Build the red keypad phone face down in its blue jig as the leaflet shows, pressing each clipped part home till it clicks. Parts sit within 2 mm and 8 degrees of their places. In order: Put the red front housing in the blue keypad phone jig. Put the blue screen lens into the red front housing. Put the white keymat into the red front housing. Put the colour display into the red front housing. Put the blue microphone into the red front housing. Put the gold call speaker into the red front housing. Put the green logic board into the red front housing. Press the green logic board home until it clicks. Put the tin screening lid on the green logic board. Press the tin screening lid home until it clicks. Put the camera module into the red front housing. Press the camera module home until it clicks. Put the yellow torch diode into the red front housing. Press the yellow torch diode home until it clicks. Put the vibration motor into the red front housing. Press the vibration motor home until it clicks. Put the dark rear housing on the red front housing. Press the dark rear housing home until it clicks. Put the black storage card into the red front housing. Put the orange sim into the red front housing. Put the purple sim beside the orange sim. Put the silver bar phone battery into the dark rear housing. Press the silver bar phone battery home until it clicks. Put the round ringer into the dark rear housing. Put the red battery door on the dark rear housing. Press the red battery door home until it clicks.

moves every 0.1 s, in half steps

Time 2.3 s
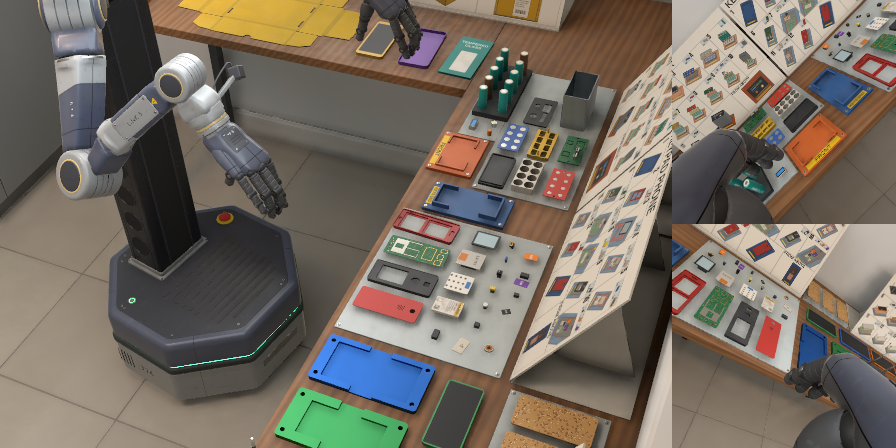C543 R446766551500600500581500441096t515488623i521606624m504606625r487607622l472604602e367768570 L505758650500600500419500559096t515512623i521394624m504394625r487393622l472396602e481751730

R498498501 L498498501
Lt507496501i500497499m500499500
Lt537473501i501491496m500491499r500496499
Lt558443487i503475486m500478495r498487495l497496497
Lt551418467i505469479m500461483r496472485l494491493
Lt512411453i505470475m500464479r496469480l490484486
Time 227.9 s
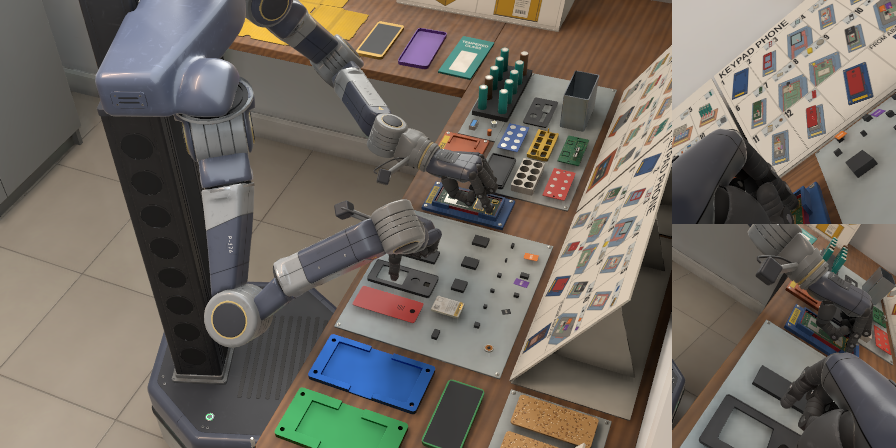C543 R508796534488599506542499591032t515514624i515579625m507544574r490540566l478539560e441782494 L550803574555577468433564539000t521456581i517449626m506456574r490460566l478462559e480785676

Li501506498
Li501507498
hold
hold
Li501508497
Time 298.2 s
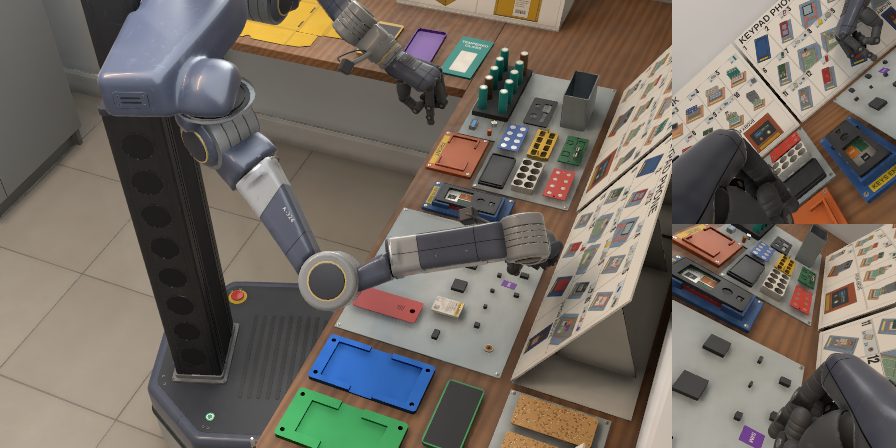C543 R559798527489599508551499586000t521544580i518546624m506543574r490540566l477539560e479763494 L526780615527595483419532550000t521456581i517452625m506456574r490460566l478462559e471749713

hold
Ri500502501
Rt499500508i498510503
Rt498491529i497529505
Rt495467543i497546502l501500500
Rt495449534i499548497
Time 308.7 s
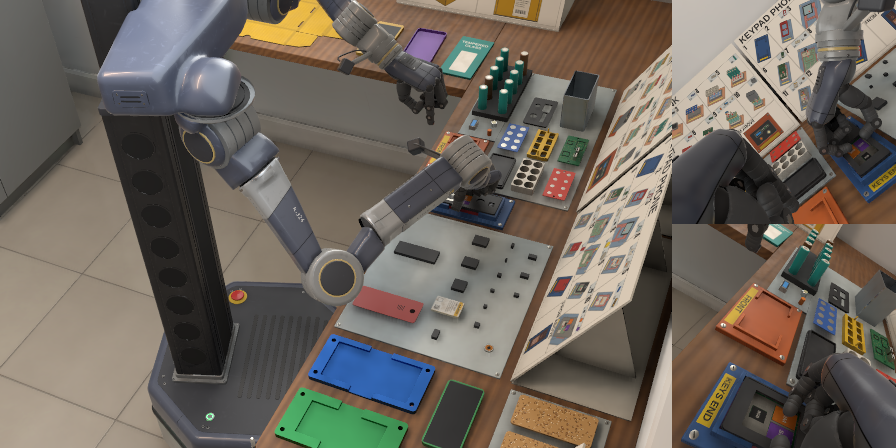C543 R540805581487599507547499588009t518529606i518564608m506544568r490542560l478540554e478777508 L526780615527595483419532550000t521456581i517452625m506456574r490460566l478462559e471749713

R496486489t500490501i499508499m500500502r500499503l501500502
R493476473t499489500i499510499m500500504r500498503e500490481
R488480447t499492500m500500504r500499504
R484490423500498500500t499498499m500500503r500499503l500500502
R483496411m500500502
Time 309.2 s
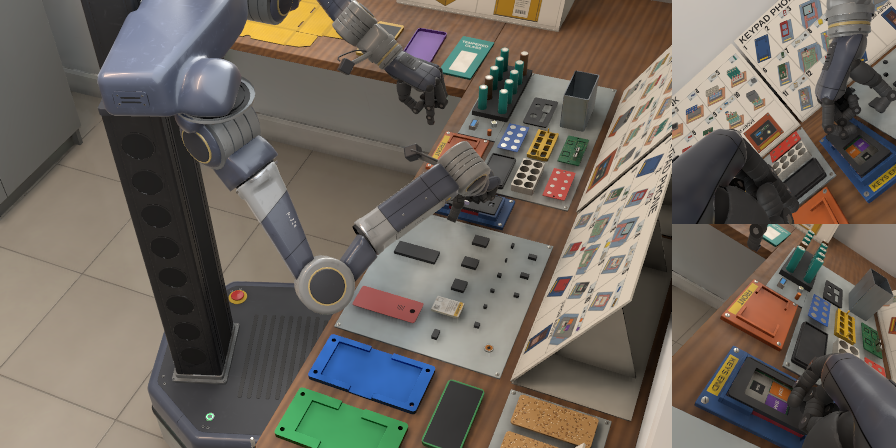C543 R538801570487599507547499589024t517519607i517573607m506543573r490540564l479540557e474777503 L526780615527595483419532550000t521456581i517452625m506456574r490460566l478462559e471749713

R481496405t500501500r500500502l500500502
R480496403498498501500e460498469
R482498405e462494469
R482498405500498500500l500499501e465494472
R481498405
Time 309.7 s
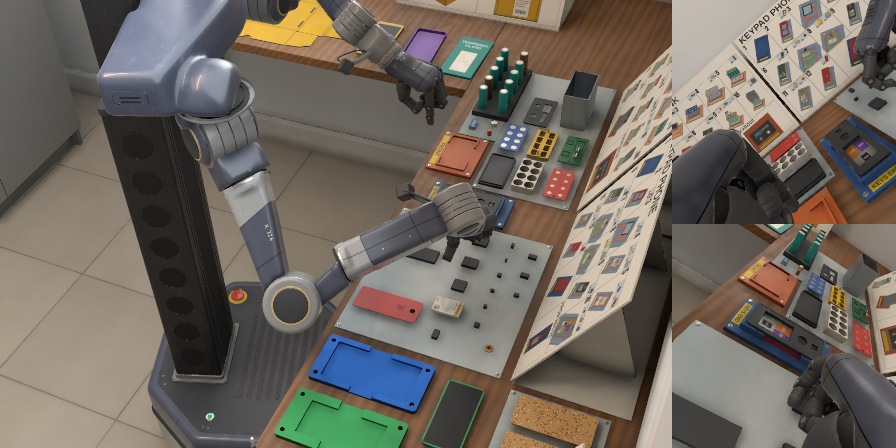C543 R533800544488599507545499589023t517520607i517574607m506543574r490540566l478540559e462777495 L526780615527595483419532550000t521456581i517452625m506456574r490460566l478462559e471749713

R481496405500498500500
R481496405l501500501
R483496411498498501500
R484496423l501500500
R488498441500498500500e490484482
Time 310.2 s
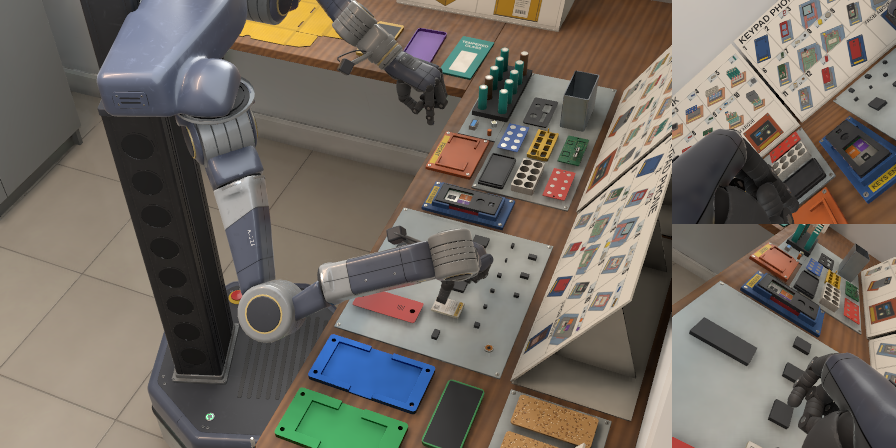C543 R529800520488599507544499590023t517520607i517574607m506543574r490540566l479539560e455775490 L526780615527595483419532550000t521456581i517452625m506456574r490460566l478462559e471749713

R492498458
R494498481
R496500495
hold
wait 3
R499498503
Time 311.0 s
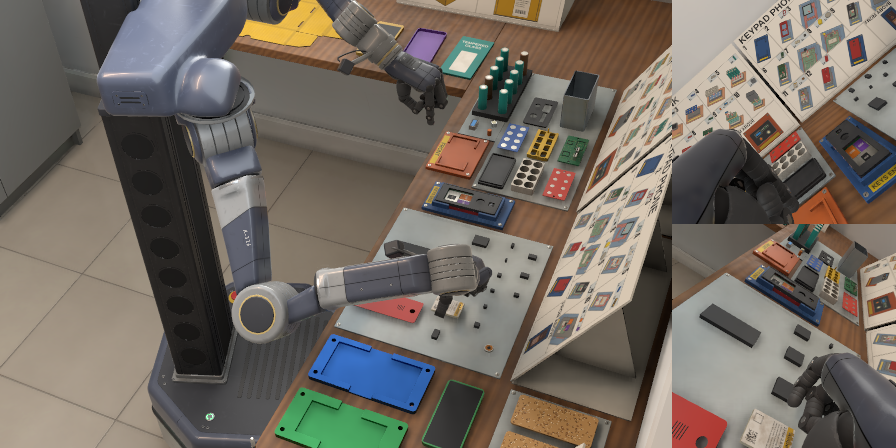C543 R528800514488599507543499590023t517520607i517574607m506543574r490540566l479539559e453774488 L526780615527595483419532550000t521456581i517452625m506456574r490460566l478462559e471749713

hold
hold
hold
R500512500
R500524500
